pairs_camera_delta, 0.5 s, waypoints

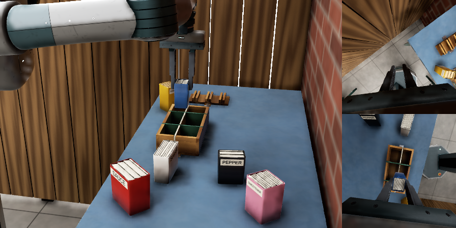R 34 -89 1360, 0 92 39, -98 -7 16, 41. L -140 -313 1769, 0 92 40, 78 25 -57, 26. Base. Camera 627, 0 -92 -40

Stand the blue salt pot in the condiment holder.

R: position x=-7 y=-4 z=+74 rotation rx=+0.6 ry=+1.4 rz=+0.4 grip=-6 | L: position x=+0 y=+0 z=+0 rotation rx=-0.1 ry=+0.0 rz=+0.0 | base forward=+0 left=+0 turn_left=+0.0
